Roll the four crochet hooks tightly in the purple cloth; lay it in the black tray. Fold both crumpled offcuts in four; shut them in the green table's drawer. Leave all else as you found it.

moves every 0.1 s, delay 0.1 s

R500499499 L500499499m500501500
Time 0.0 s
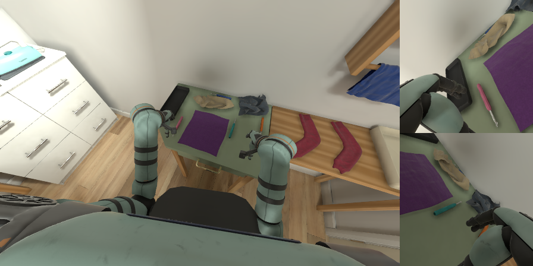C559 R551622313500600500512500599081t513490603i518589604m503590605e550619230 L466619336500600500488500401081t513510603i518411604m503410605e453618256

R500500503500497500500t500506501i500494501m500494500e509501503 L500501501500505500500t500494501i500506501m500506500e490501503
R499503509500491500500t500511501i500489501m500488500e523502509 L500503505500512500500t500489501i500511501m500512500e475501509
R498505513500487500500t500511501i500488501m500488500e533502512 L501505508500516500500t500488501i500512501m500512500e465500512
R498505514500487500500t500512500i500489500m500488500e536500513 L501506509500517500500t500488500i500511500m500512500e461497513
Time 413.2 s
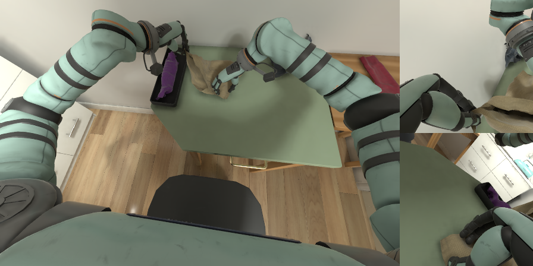C570 R520602332500600499401500489031t513518604i518562606m503561605e594564286 L487571348530590533440544433000t513468606i517457606m503460606e396566288

hold
R501501499m500501500
R501501499
hold
Ri500499499m500501501
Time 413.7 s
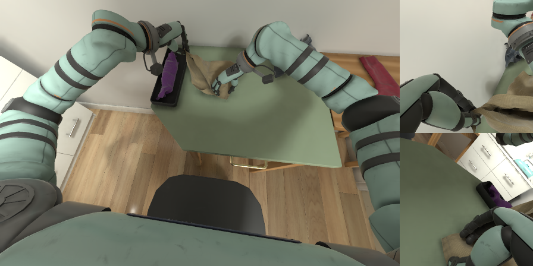C570 R520604332499600499401499489031t513518604i518562606m503561604e594565286 L487571348530590533440544433000t513468606i517457606m503460606e396566289

hold
R501501499500500501500
R502501499500500503500
R502501499500500503500m500502502
R502501499500500502500
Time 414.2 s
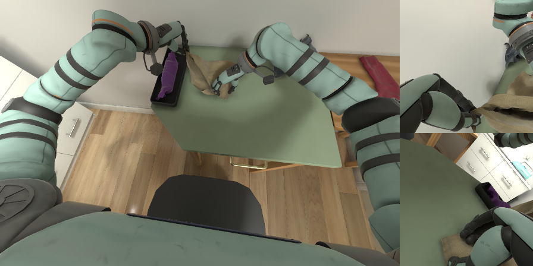C570 R520604332496600499401496489030t513518604i518561605m503561605e594566285 L487571348530590533440544433000t513468606i517457606m503460606e396566289

R501501499i500500501
Rt500499501
R501501499499500500500
hold
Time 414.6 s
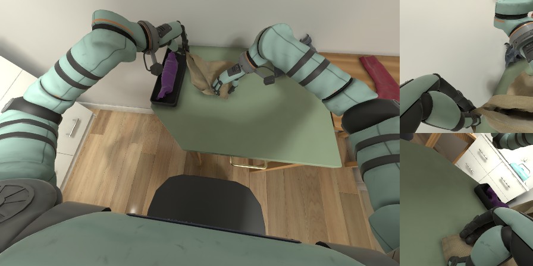C570 R520604332495600499401495489030t513518604i518561606m503561605e594567285 L487571348530590533440544433000t513468606i517457606m503460606e396566289

Rt500498501m500502501
Rt500503500i500495500m500496500
Rt500505500i500494500m500494500
Rt500506500i500493500
Rt500506500i500493500m500494500
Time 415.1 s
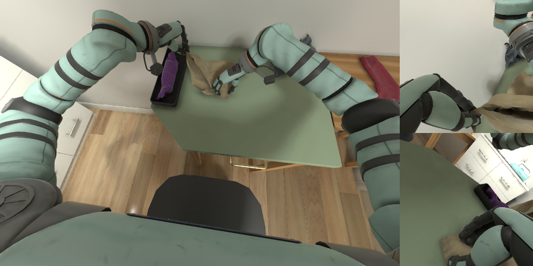C570 R520603332495600499401495489026t513520605i518557606m503559606e594566285 L487571348530590533440544433000t513468606i517457606m503460606e396566289

Rt500505500i500493500m500494500
Rt500506500i500493500m500494500
Rt500506500i500493500m500495500
Rt500506499i500492499m500495500
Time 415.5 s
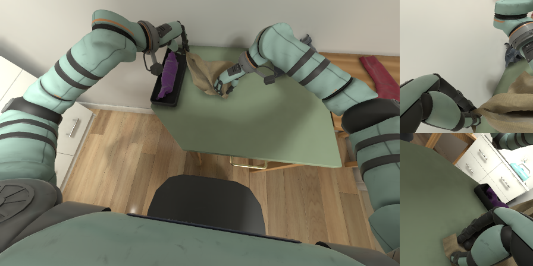C570 R520603332495600499401495489012t513526605i518550606m503552605e594566285 L487571348530590533440544433000t513468606i517457606m503460606e396566289

Rt500507499i500492498m500495500
Rt500508499i500492498m500494500
Rt500502500m500500499
Rt500505499i499499500m500499500
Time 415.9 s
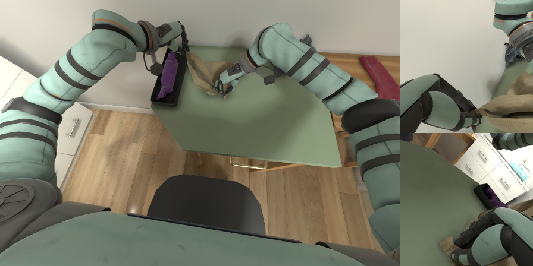C570 R520603332495600499401494488004t513528605i518543606m503547606e594566285 L487571348530590533440544433000t513468606i517457606m503460606e396566289

Rt500511497i499496498m500497499
Rt501515495i499493497m500495499
Rt501517494i499491496m500494498
hold
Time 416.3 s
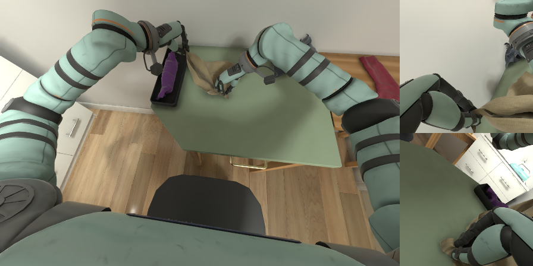C570 R520603332495600499401495488002t513530605i518542605m503547605e594566285 L487571348530590533440544433000t513468606i517457606m503460606e396566289

hold
Rm501497499
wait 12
R501498499
R501494499
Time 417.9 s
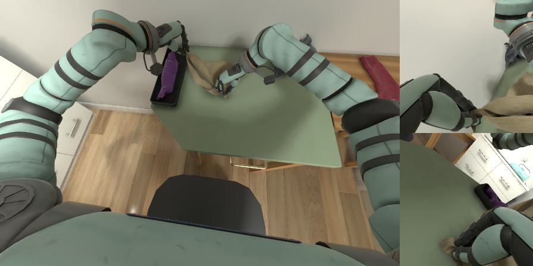C570 R520604332495600499401495489000t513531605i518542605m504545604e594566285 L487571348530590533440544433000t513468606i517457606m503460606e396566289

R501491499
R501489499
R503487499500502502500
R505485499500503504500
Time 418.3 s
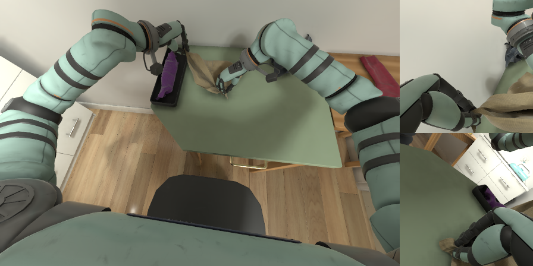C571 R520601332495600499401495489000t513531605i518542605m504544605e595565285 L487571348530590533440544433000t513468606i517457606m503460606e396566288

R507484500500504504500
R507484500500504504500
R507485500500504504500
R506486500500503503500
